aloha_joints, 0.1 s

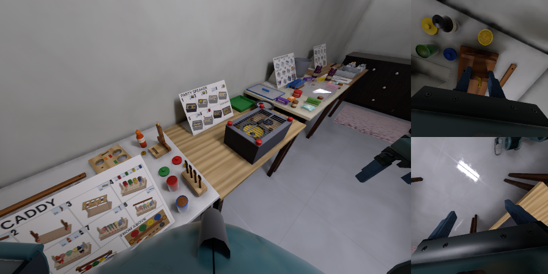R joints 23 107 -26 115 104 -82 16, 325 -462 283, 0 0 -100, 0 100 0, 110. L joints 109 117 -107 74 81 -89 -81, 146 727 179, 0 0 -100, 64 77 0, 35. Torso joints 470. Base. Camera 113 3 604, 74 3 -67, 4 -100 0
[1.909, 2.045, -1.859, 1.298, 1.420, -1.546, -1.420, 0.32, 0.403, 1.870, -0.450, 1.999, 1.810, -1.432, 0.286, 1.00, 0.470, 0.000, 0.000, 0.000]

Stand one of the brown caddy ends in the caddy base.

[1.916, 2.043, -1.903, 1.291, 1.429, -1.507, -1.420, 0.00, 0.403, 1.870, -0.449, 1.999, 1.810, -1.432, 0.286, 1.00, 0.470, 0.000, 0.000, 0.000]
